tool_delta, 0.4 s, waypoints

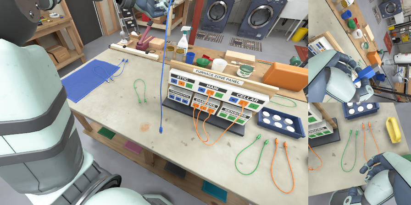R 500 332 92, -78 57 26, 63 72 29, 20, tips 13 17 91, 14 62 92, 5 37 62, -8 34 55. L 58 69 434, 99 -12 -4, -12 -71 -69, 4, tips 17 -27 91, 17 -48 92, 5 -38 53, -8 -36 47. Base. Head 32 49. Camera 681, 0 75 66, 100 0 0

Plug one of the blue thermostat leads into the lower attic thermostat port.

R507504503500499501501t500500500i500500500m501500500r500500500 L504491500500500499497t500492497i501509495m500500500r500500500 E499500
